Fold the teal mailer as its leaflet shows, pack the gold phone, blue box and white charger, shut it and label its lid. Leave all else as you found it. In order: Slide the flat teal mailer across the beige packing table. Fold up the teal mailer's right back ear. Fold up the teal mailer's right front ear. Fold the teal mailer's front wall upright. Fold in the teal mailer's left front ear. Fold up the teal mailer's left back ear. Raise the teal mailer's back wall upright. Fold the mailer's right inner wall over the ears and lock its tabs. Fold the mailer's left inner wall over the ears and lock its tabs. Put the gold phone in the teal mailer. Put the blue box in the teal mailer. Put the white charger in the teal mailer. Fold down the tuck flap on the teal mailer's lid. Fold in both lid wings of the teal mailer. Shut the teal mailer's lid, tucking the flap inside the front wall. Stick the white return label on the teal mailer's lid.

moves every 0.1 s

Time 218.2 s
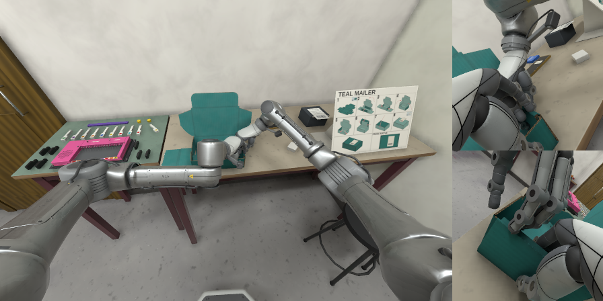C543 R517638389488599499402488483005t518545632i525567634m507566633r489565630e584599319 L513626368522595523461530413042t514477634i526416636m506421636r489420631e405593314

Rt493527486 L500483499491494504500i496522496
Rt493526487i497482493 L501484497490489503500
Rt493525488 L502491495489485503500i500499500
Rt493525488m500492497 L503495496490485503500i502487503e522491511
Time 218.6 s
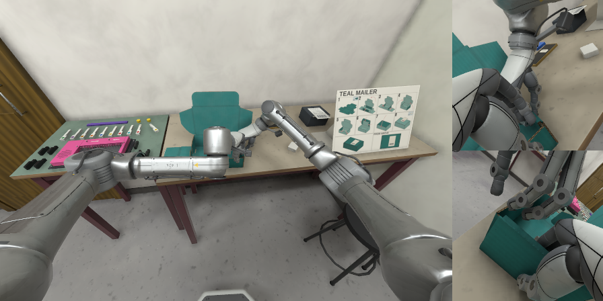C543 R518638388488599499402488483003t518547632i524567634m507566633r489564629e585599318 L513621366516598512474516405032t514477635i522436633m506421636r489420631e411588317

Rt493525487i498481493 L503495497490485502500i503486503e521491510
Rt493525487 L503495497489485502500
Rt493526487 L502495497491488502500
Rt493526487 L500496498
